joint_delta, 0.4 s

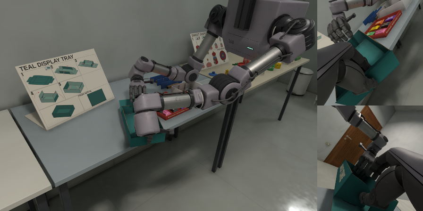R joints 16 7 95 80 -78 -65, 534 -80 867, 20 64 -74, 22 71 67, 38, tips 15 21 124, 23 73 125, 5 74 125, -13 73 122, -34 74 109. L joints 53 -3 40 46 -106 -99, 578 108 816, -9 -19 -98, 34 92 -21, 0, tips 15 -36 125, 21 -53 125, 5 -50 122, -11 -47 120, -29 -50 109. Torso joints 408. Base. Camera 883 762 1378, -40 -77 -49, -90 43 6

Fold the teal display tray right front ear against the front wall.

R543439464434400485499t500501501i500500500m500500500r500500500l500500500 L500500499501500500499t504463482i498523488m500508496r500502499l497500500 B500500500
